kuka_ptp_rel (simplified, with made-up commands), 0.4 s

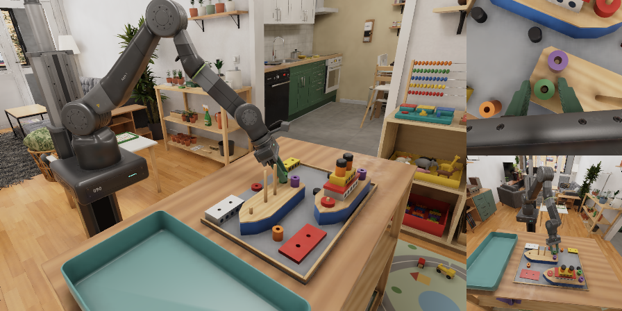R joints -37 57 79 -16 15 22, 642 343 859, 43 24 -87, 49 -87 0, 39. Torso joints 478. Base. Camera 1042 -306 1271, -63 66 -41, 74 67 -6

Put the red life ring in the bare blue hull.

PTP_REL {A1 -1.10, A2 -4.54, A3 4.98, A4 -7.97, A5 0.73, A6 11.64}
GRIP(57.6)
